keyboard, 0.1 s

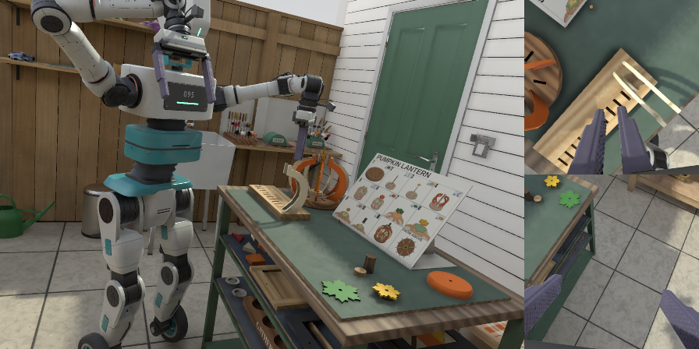R -183 58 976, 33 87 -38, -75 0 -67, 128. L 172 231 1318, 0 100 0, -30 0 -95, 16. Base. Camera 459, 4 24 97, 99 -16 0

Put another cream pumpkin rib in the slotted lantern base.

L> a4 f2 s10 q8
